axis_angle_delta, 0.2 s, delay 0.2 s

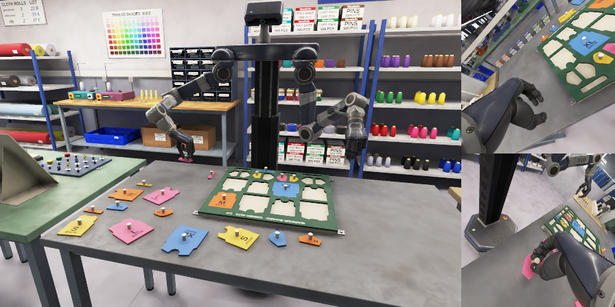R 402 -302 77, -3 0 -100, -31 95 1, 4, tips 15 35 124, 24 54 126, 7 55 126, -9 41 59, -21 40 54. L 343 419 119, 0 0 -100, -100 0 0, 21, tips 15 -28 125, 23 -65 125, 6 -65 125, -10 -41 66, -21 -39 60. Base. Camera 1535 224 513, -91 -25 -33, -26 97 -1

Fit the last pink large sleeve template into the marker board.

right position: 0.5 9.8 -0.1; rotation: 0.01 0.03 -1.00 26.3; gripper: 0.0; thumb: 0.1 0.7 -0.2; index: -0.1 -0.4 -0.1; middle: 0.0 -0.4 -0.1; ring: -0.1 0.1 -0.1; little: 0.0 0.0 0.0
left position: 0.0 0.0 0.0; gripper: 2.1; thumb: 0.0 -0.1 -0.1; index: 0.0 0.1 0.0; middle: 0.0 0.1 0.0; ring: 0.0 0.0 0.0; little: 0.1 0.0 0.0
base: 0.0 0.0 0.0
